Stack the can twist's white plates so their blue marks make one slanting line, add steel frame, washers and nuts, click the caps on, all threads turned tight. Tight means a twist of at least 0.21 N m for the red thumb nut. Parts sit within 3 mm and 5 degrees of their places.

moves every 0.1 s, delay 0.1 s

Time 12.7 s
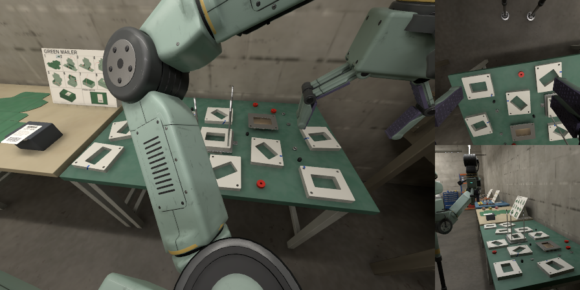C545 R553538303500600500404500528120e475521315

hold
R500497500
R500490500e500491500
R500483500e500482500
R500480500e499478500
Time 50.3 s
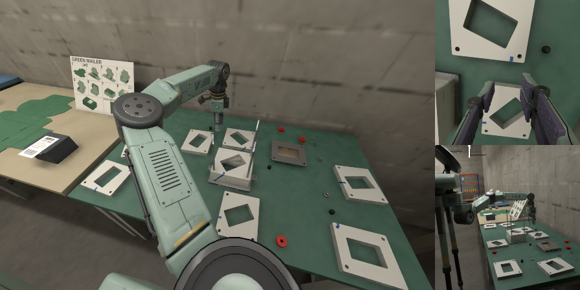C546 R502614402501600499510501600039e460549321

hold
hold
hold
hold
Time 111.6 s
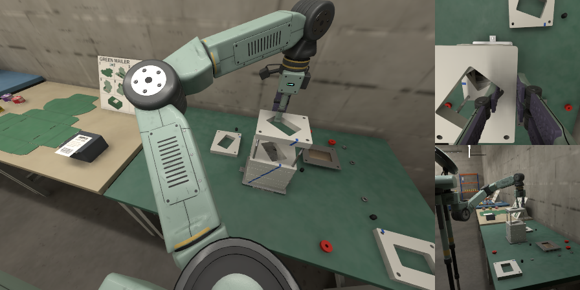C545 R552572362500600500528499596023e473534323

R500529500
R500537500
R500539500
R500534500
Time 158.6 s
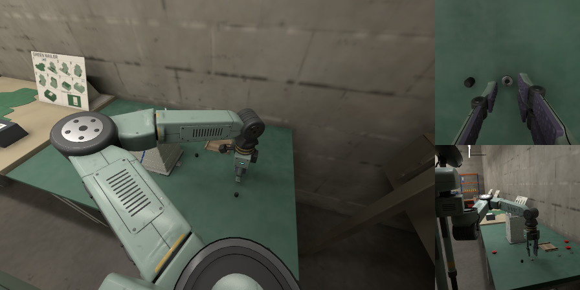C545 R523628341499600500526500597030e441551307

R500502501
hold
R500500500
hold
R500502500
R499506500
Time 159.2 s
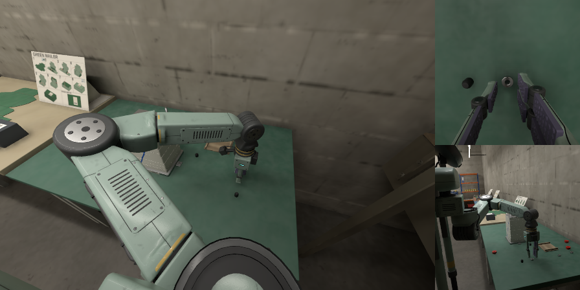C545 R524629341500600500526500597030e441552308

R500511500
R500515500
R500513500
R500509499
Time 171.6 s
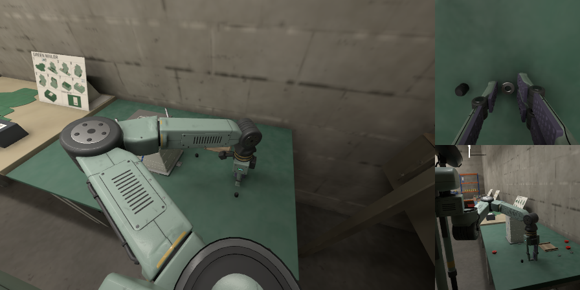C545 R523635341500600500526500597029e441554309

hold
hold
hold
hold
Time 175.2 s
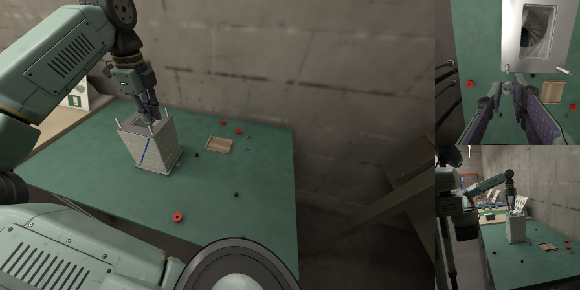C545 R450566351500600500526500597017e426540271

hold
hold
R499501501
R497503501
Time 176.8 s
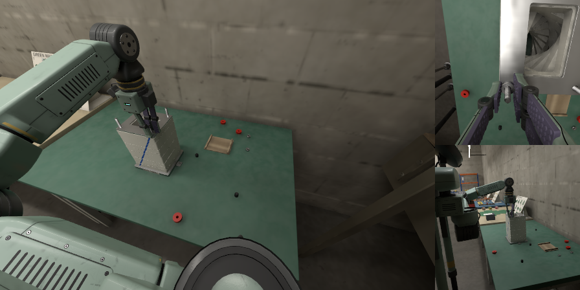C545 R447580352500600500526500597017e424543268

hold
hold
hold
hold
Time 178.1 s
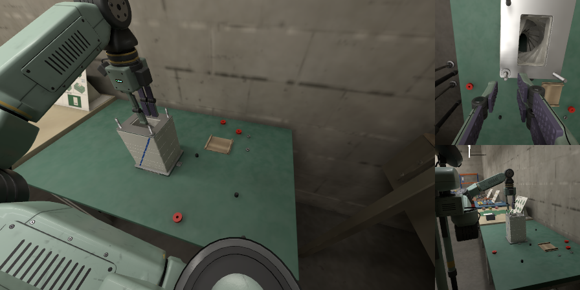C545 R449564353500600501526499597030e427539273

R545527516499501500500e508498520
R548532518
R549534517500501500500
R549534517
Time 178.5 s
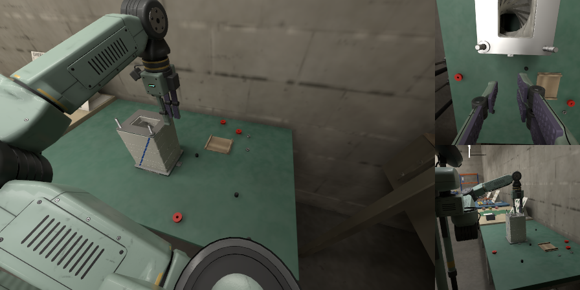C545 R466573359500600499526501596029e430538281

R549534517501501500500e510514532
R550535517e512519536
R548534518500501499500
R550535518500502499500
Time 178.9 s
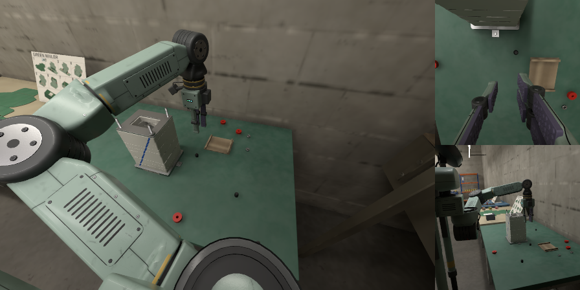C545 R487587366499600500528500596029e435544295

R550534517
R550534517
R549534518501501499500
R548533518
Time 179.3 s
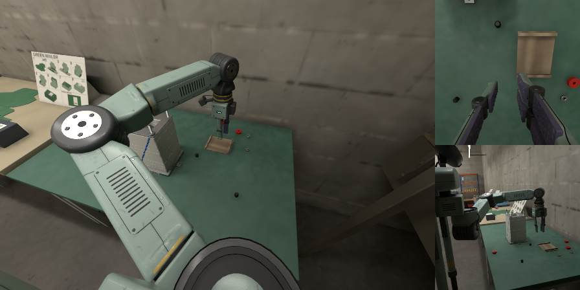C545 R508602374499600499529501596030e445549311

R550534518501501500500
R549534518501501500500
R542533515
R534532512
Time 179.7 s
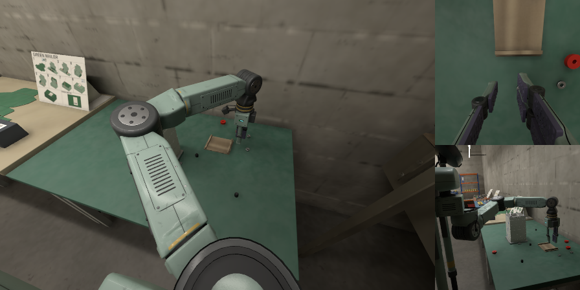C545 R529617381499600499531501595029e459555324

R520524508
R508516504e505512505
R501508502
hold
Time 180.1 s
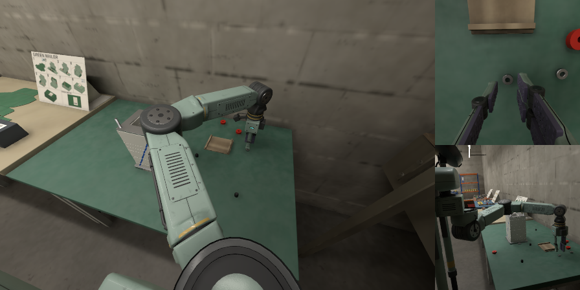C545 R539627384499600500531501595030e467561330

hold
hold
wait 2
R499499500
hold
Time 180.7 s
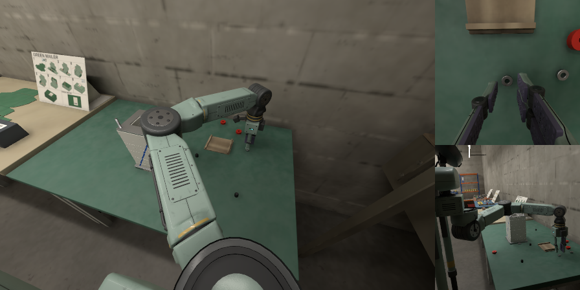C545 R539628385500600500531500595030e467562330

hold
hold
R500502500
R500504500
R501508500
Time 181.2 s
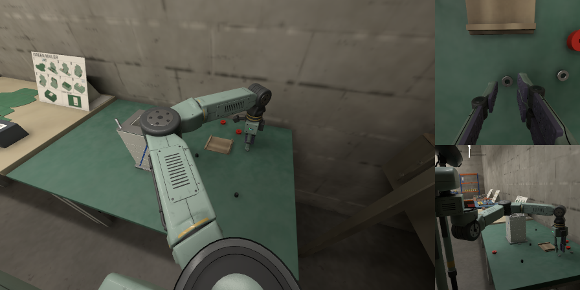C545 R538628385500600500531500595030e466562330

R501512500
R500514499
R500513499
R500509500
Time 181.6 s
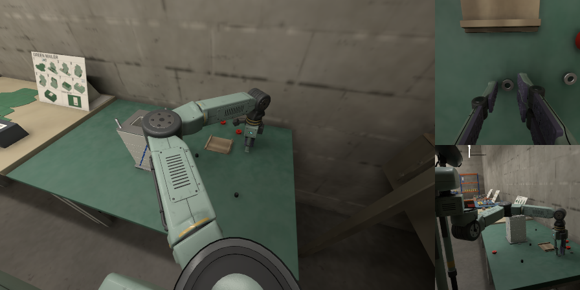C545 R539633384500600500531500595030e467564330

R500506500
hold
hold
R500500500500501500490
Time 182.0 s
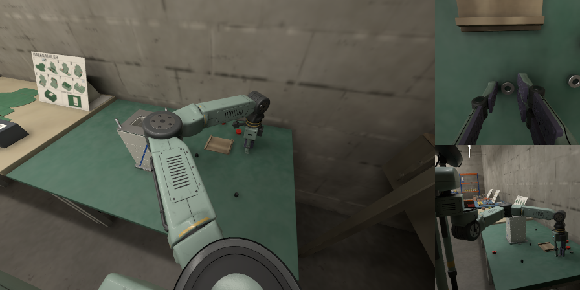C545 R539635384500600500531500595030e467565331

R500500500500501500470
R500500500500500500500
hold
hold
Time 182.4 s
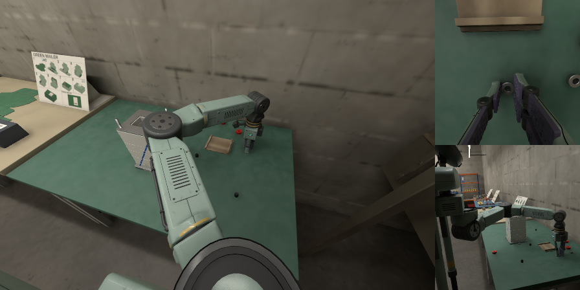C545 R539635384500600500532500595019e467565331

hold
hold
hold
hold
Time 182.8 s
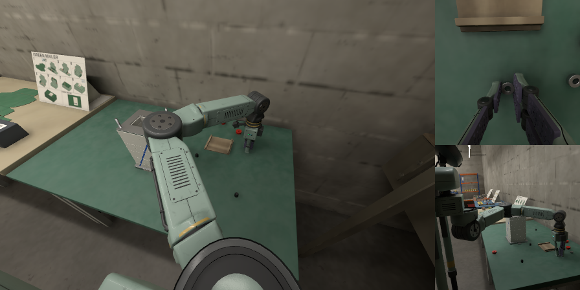C545 R539635384500600500531500595018e467565331

hold
R500496500
R499491500
R496481500
R491473499
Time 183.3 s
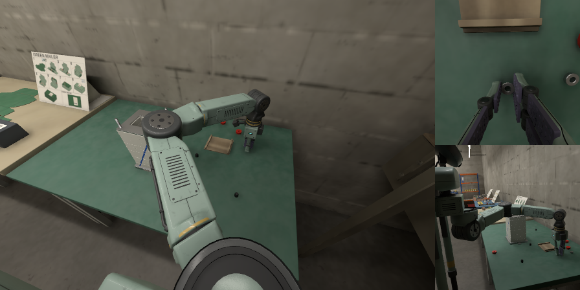C545 R538633384500600500531500595018e466564330

R479465498
R467462497
R460459497
R457458496
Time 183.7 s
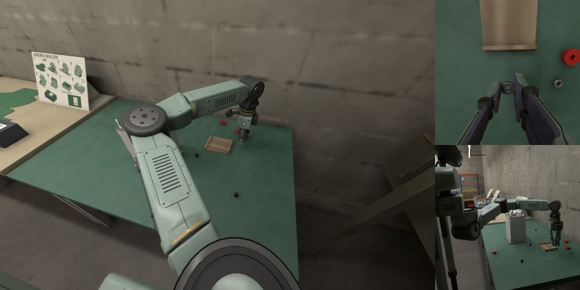C545 R528618383500600501532499595018e460557326

R457459495
R455459496
R455459496e481487478
R457460496
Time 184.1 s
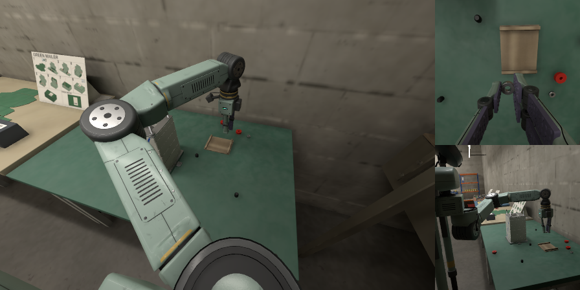C545 R509600382500600501531499595018e450549316

R457459496
R456459496
R456460496
R456461496
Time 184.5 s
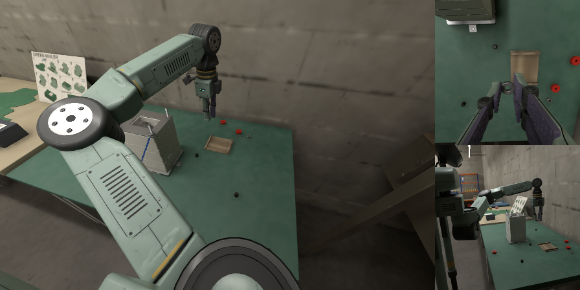C545 R490582380500600500532500595018e444543307

R455466496
R452471496
R450480496
R453488496
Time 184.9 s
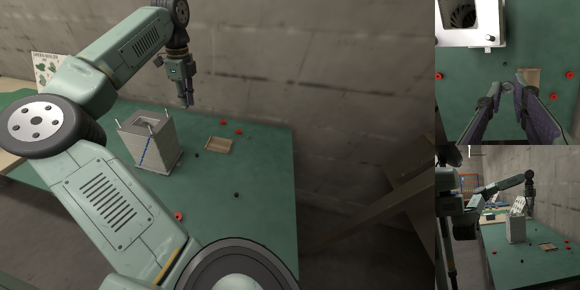C545 R471568378500600500532500595018e441538299

R464495496
R476498498
R489500499
hold
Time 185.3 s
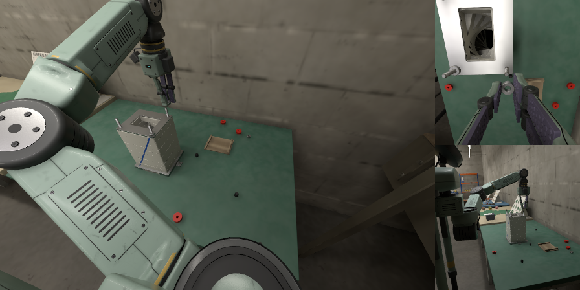C545 R457566377500600500531500595018e438537295

hold
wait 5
R499501501
R497503501
R495506501
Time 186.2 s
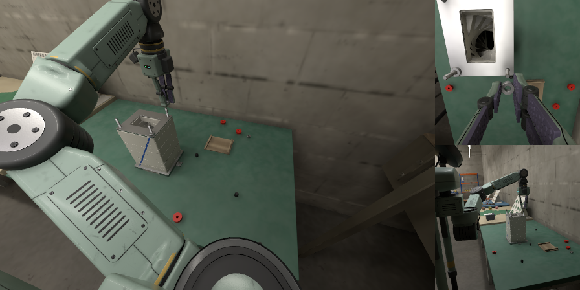C545 R457566377500600500531500595018e437537295

R493508502
R495510502
R498511501
R500513500
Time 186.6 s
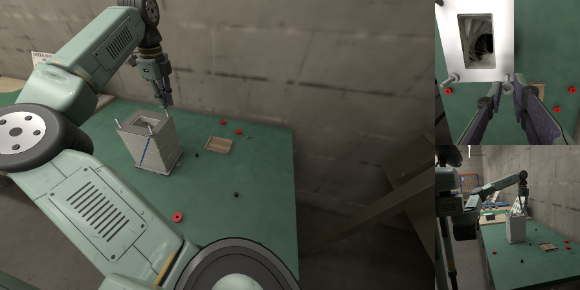C545 R455570378500600500531500595018e436539295

R500516500
R500519500
R500520500
R500515500
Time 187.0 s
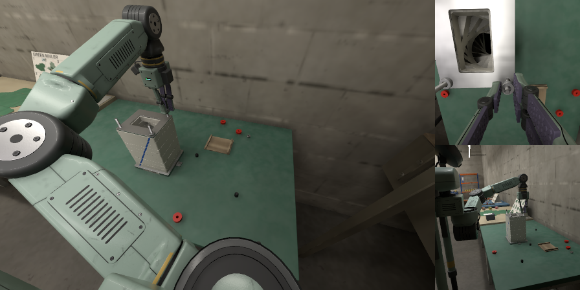C545 R454576378500600500531500595018e435542294

R500508500
R500503500
R500501500500500500512
hold
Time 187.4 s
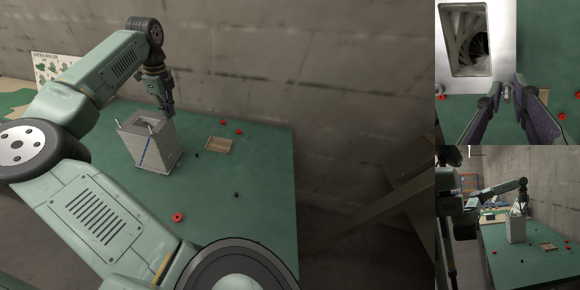C545 R454580378500600500531500595018e433544293

hold
hold
hold
hold
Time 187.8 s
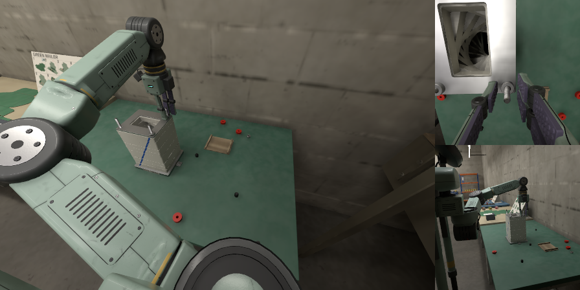C545 R454580378500600500532500595030e433544293

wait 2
R500495500
R500489500
R500477500
R501469500
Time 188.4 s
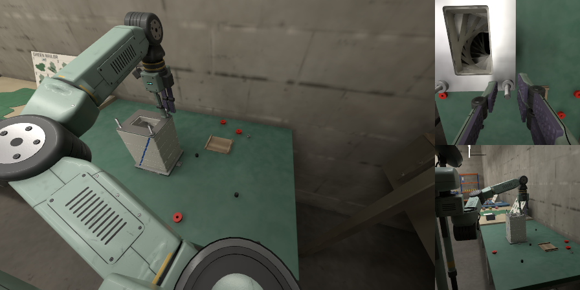C545 R454577378500600500531500595030e434543293

R507467502
R516472505
R530486511500501500500
R543500515
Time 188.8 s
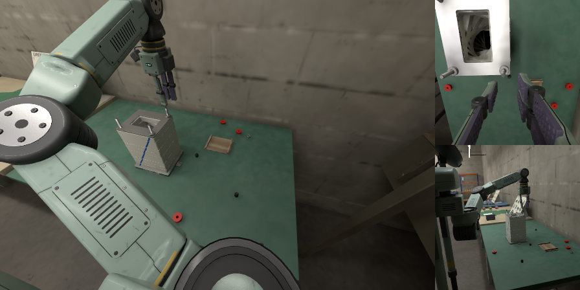C545 R459565379500600500532500595030e439537296

R549513517500502500500e516506525
R550520518
R549527518500501500500
R546532516500501500500
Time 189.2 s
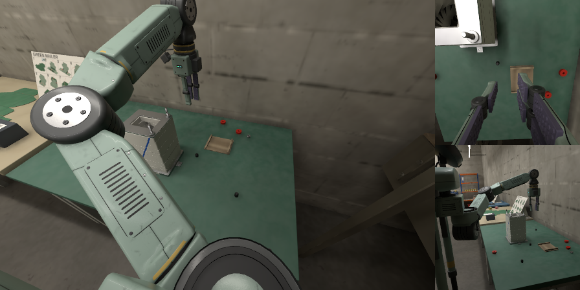C545 R480570386500600500534500594030e446538306

R545536516500502500500
R545537516
R545538515501502499500
R546539515501502499500
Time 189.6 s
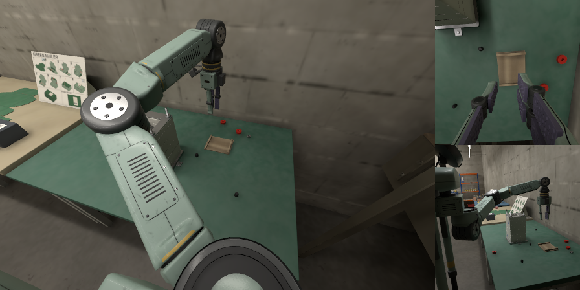C545 R499586393499600499536501593030e454543316

R545538516
R545538516500501500500
R544537515501502500500
R544538516501502500500
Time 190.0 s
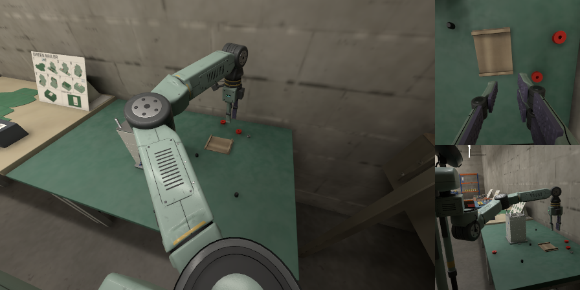C545 R518602400499600499538501593030e464551326

R545538516
R544537516501501499500
R538536514501502499500
R530534511
